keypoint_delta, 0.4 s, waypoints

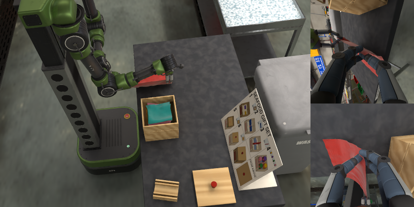R -17 1432 1178, 0 100 0, 9 0 -100, 0, tips 0 -7 146, 12 1 147, -12 2 148. L -241 1438 1164, 84 54 -1, -54 84 1, 0, tips 0 1 145, 12 -6 148, -12 -3 146. Base. Camera 1566, -5 81 58, 100 7 0

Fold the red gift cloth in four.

R499501504t500515493i500489494m500487494 L499500503t500487493i500514493m500510495 B500500500
